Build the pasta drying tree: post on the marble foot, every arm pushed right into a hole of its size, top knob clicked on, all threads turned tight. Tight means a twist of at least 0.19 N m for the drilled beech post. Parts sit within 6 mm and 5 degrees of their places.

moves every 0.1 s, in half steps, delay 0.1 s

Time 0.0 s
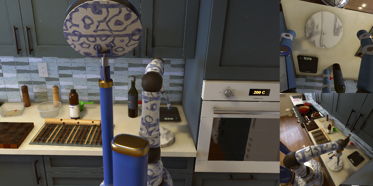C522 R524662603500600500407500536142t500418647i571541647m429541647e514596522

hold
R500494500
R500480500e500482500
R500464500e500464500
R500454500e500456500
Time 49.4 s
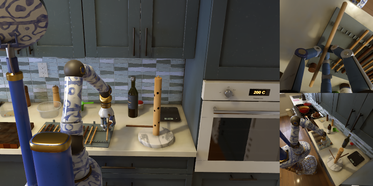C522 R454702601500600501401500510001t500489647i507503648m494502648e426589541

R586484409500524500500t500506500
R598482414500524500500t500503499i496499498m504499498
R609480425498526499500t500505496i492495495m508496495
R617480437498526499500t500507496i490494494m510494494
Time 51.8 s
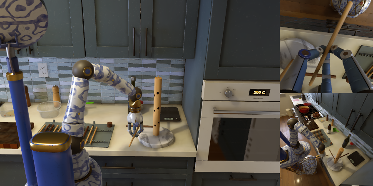C522 R491697578501600500407501536000t500492647i506503647m494503648e434589539

R428518556499484502500
R429518554499484502500
R427516553502484501500
R427516553502484501500
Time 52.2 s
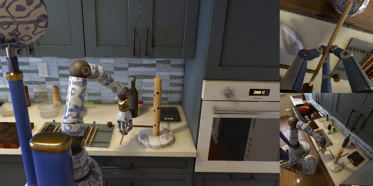C522 R475701590500600499403501525000t500492647i506503647m494503648e430589541

R429516554502486501500e476508525
R429518554500488500500
R432518551502490501500
R439520545501492503500
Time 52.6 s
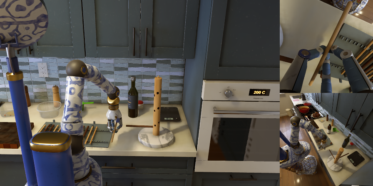C522 R459705601501600499401501515000t500492647i506503647m494503648e425591547

R454528535
R470538524
R484542511
R494540504
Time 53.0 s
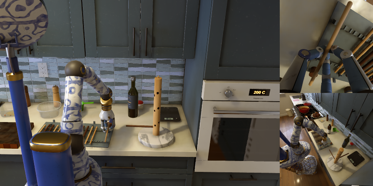C522 R450712608500600499401500513000t500492647i506503647m494503648e423595554

R499532502
R500522500i490495495
R501510498t500502497i495498496m505498496
R501502498t500494499i504503498m496503498
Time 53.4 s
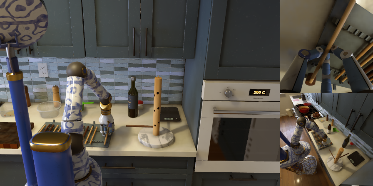C522 R450717608500600500401500513000t500492647i506503647m494503648e424596557

Rt500489500i510507499m490507499
Ri510507500m490507500
Rt500492501i508505501m492505501
Rt500495501
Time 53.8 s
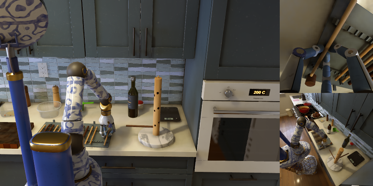C522 R450718608500600500401500513018t500483646i514509646m486509646e424596557

Rt500496500
R500498500t500497500
R500488500
R500472496501498498500t500501500
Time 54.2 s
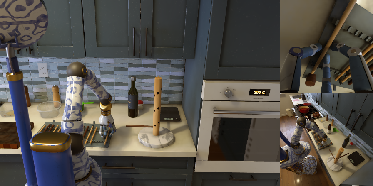C522 R450717608500600500401500513024t500478646i517510647m483510647e424596557

R499456478501490498500
R498450460500484500500
R499466467499488502500t500501500
R499486487
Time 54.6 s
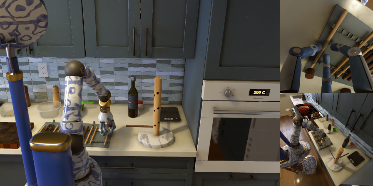C522 R450708603500600501400500506024t500480646i517510647m483510647e424591546

R500498500
hold
hold
hold
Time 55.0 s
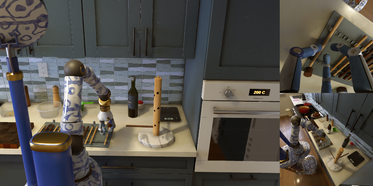C522 R450708602500600500400500505023t500480646i517510647m483510647e424591546

R500520515
R501540529
R501542529
R500530515
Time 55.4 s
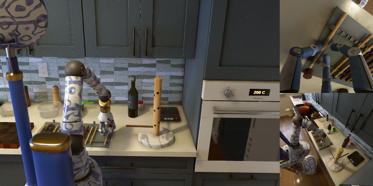C522 R450713606499600500400500505023t500480646i517510647m483510647e424594554

R500516504
R499508502501500498500t500502500i498498500m502498500
R500504500t500505500i496497500m504497500
Rm504497500
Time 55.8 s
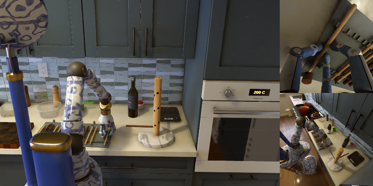C522 R450717607500600500400500505021t500481646i516509647m484509647e424595556

Rt500505500i495498500m505497500
Rt500501500i495498500m505497500
Rt500499500i495497500m501500500
Ri495496500
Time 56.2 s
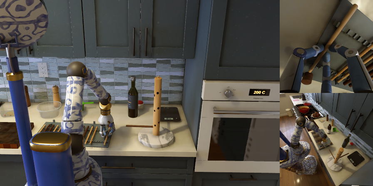C522 R450717607500600500400500505012t500484647i511507647m489507647e424595556

Ri495496499
Ri495496499
Rt500504498i496497497m504497498
Rt500507497i493495495m508495496
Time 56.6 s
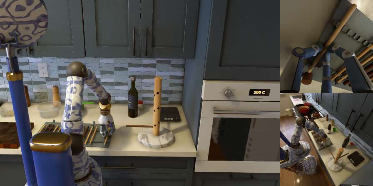C522 R450717607500600500400500505011t500483647i507505647m488507647e424595556

hold
R500498500
R500492500i496495497
R500484500
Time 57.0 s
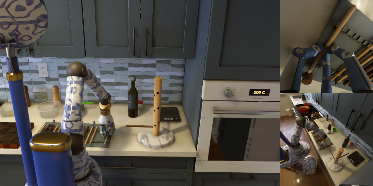C522 R450716607500600500400500505006t500484646i505505646m492505645e424595555

R500470500e492492483
R501458498e491488474
R503448493500502500500e495482465
R510444482500506500500
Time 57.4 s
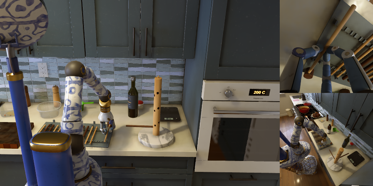C522 R450709607500600500400500505006t500484646i505505646m492505645e423592550

R529458454499512502500
R548476425499514502500
R571482411500518500500
R586482409498522499500
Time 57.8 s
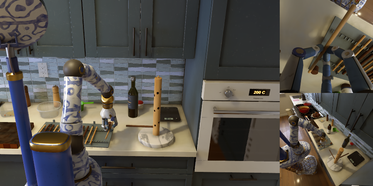C522 R458701596500600501401500513006t500484646i505505646m492505645e426588537

R599482417498526499500
R609482430498526499500
R616480439498524499500
R621480448498522499500
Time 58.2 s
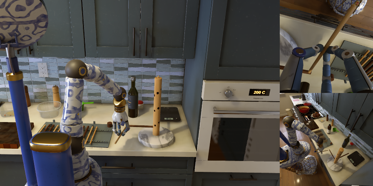C522 R482697577500600501406499533006t500484646i505505646m492505645e432587533

R619482456498520499500
R611486465498514499500
R589496491499508497500
R564506513
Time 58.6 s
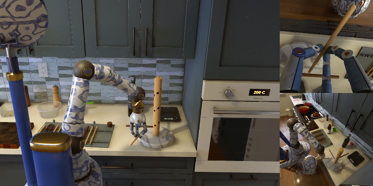C522 R503694570499600500410499543006t500484646i505505646m492505645e441591542

R536506518
hold
R501500503
hold
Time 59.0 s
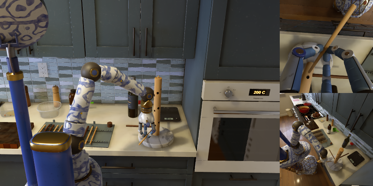C522 R510695573500600500410500544006t500484646i505505646m492505645e444593545

hold
hold
R505500524e501510522
R511502546
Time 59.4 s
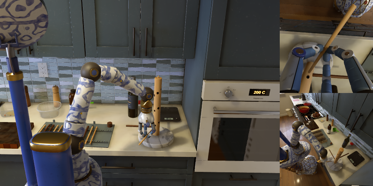C522 R510695574500600500410500544006t500484646i505505646m492505645e444594547

R510504542
R506502520
R503500508
R501502507
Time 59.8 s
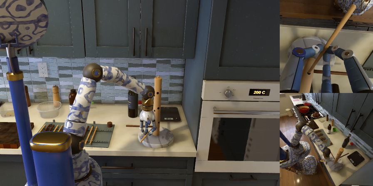C522 R512695581500600500410500544006t500484646i505505646m492505645e445596551

R503504508
R501502507
R501502507
R501502507
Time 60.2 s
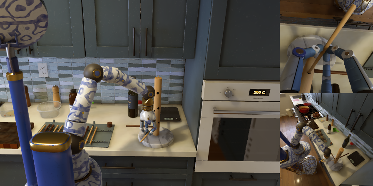C522 R512696582500600500410500544006t500484646i505505646m492505645e445597552

R502504505
R502504505
hold
hold
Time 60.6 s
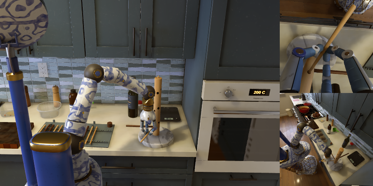C522 R513697584500600500410500544006t500484646i505505646m492505645e446598553

hold
R508498512500498500500t500509496i492494494m508495495
R516496524500496500500t500510495i490493493m510494494
R519496532
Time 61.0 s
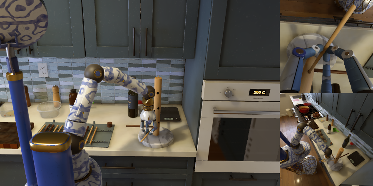C522 R514697585500600500410500543005t500484646i505505645m492505645e447599555

R514498532
R500500526501514498500
R486500518501530498500
R476500520502540501500
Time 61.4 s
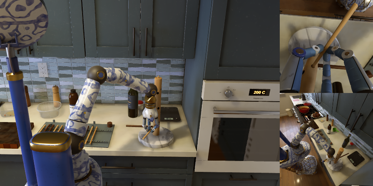C522 R515697591500600500413500549004t500485646i505505645m493505645e447601558

R474500526502546501500
R475500528500550500500e474506519
R476500529500552500500e474510524
R481500533500552500500
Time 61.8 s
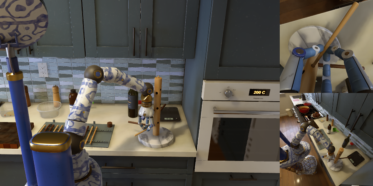C522 R510697596501600500434500575004t500485646i505505645m493505645e442602561

R485500535500550500500
R489500535500550500500
R493500536502550501500t500510496
R497498538502550501500
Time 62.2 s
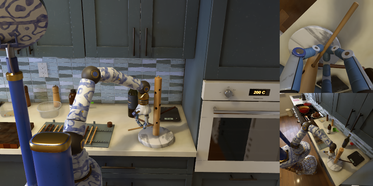C522 R506697603501600500467501595004t500485646i505505645m493505645e439605566

R501498538500548500500
R505500533500544500500
R508500527500536500500t500508497i493494495m506496496
R507500514501520498500t500503499i497498499m502498499
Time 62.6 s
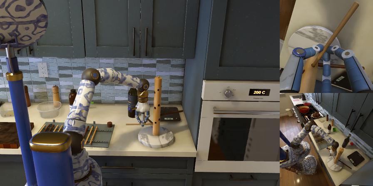C522 R506697611500600500501500600004t500485646i505505645m493505645e439610571

Rt500499500i500501500m499500500
Ri501501500m499501500
Rt500498499i501501499m498501499
Rt500498499i502501499
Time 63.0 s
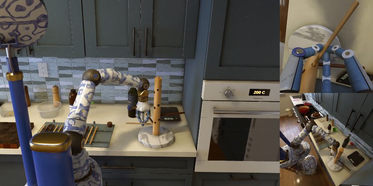C522 R507697612501600500507500600009t500482647i507506646m492506645e439610572

Rt500497500i503501500m497501500
Rt500498500i503501500m497502501
R500498500t500498500i508503500m494503501
R497486501t500499500i507503501m494503502
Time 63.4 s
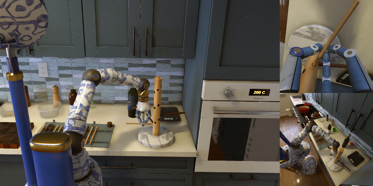C522 R507697612501600500507500600014t500480646i509507646m489507645e439610572

R493474501t500501500i506503501e491494496
R477464499501500503500i504501501m497501501e481486489
R459458500t500501500
R454464502
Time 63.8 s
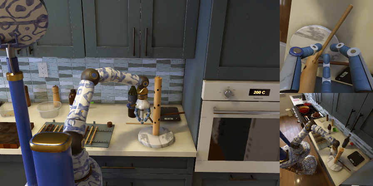C522 R503691612500600500507500600022t500480646i516510646m484510647e435606569

R457478503
R475490502
R491496500
hold
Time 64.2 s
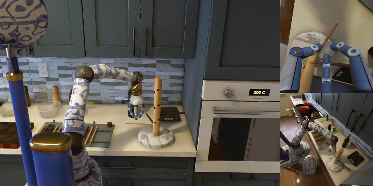C522 R496686613500600500506500600023t500480646i517509646m483510647e431603566

hold
R463508495500482500500
R428514490500464500500
R407516488500448500500
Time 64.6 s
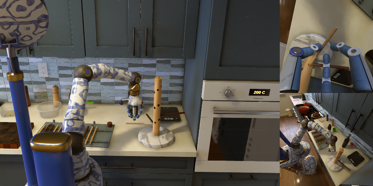C522 R488688612500600500494500600023t500480646i517509646m483510647e427600562

R405520487500438500500
R410520487497432501500e469472456
R413516489497432501500e476478461
R417516490500432500500e483480460
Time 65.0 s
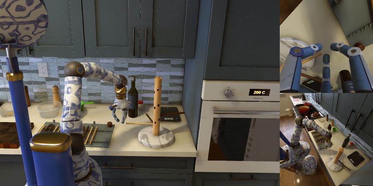C522 R469692609500600500448500585023t500480646i517509646m483510647e421594552

R420516489500432500500
R420516489497432501500
R417516490497432501500
R413518489500434500500
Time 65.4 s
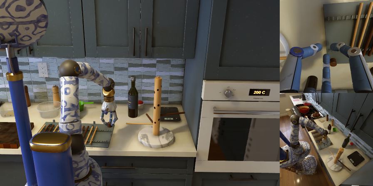C522 R451696607500600500413501549023t500480646i517509646m483510647e418590544

R408520486500434500500
R405524487499442502500
R413530490499456502500
R440540492499476502500
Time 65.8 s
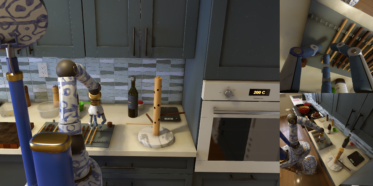C522 R432701604501600500400501508023t500480646i517509646m483510647e416589540

R471546496500492500500
R491534500
R498514499
R501500498501500503500
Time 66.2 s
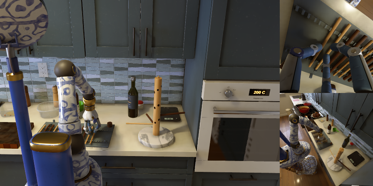C522 R428708603501600500400501505023t500480646i517509646m483510647e414590544

hold
hold
R500500500
R501504503
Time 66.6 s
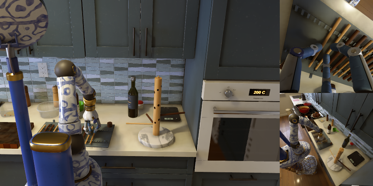C522 R428708603500600500400500504023t500480646i517509646m483510647e414590543

R503522519
R505538535
R504538532
R503528519
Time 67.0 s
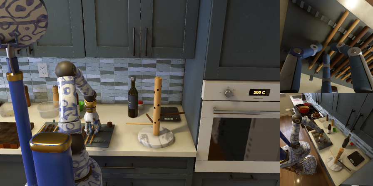C522 R428714609500600499400500505023t500480646i517509646m483510647e413594552

R499516506
R499508502t500502500i498499500m502499500e491504507
R500504500t500505500i496498500m504498500
Ri496498500
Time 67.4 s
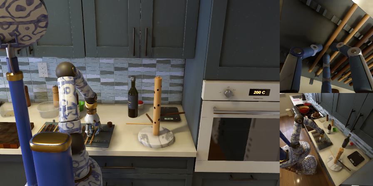C522 R428717609500600500400500504020t500482646i516509647m485509647e411596554

Rt500505500i496498500m504497500
Rt500503500i496498500m504497500
Rt500499500i495497500m505497500
Ri495497500m500500499
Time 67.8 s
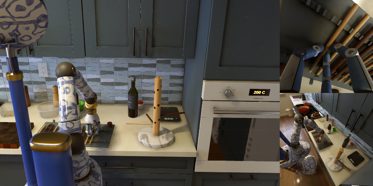C522 R428717609500600500400500504013t500485647i512507647m489507647e411596554

Ri495497499m499500499
Ri495496499
Ri495496499
Rt500504499i497497498m503499499
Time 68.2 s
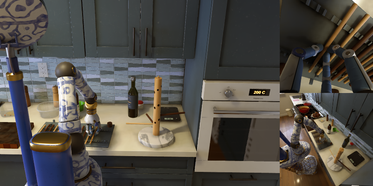C522 R428717609500600500400500504011t500483647i507505647m488507646e411596554

Rt500507497i494495495m507496497
Ri494495495
R501492498t500507497
R500484500
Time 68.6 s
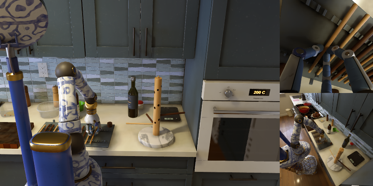C522 R428716609500600500400500505006t500484647i505505646m491505645e412595554

R500470500
R501456498
R511442490500504500500
R525436478500506500500
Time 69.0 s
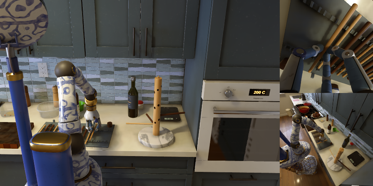C522 R429707609500600500400500506006t500484647i505505646m491505645e413592547

R549448454500510500500
R575466432498514499500
R593478421498516499500
R602482420498518499500
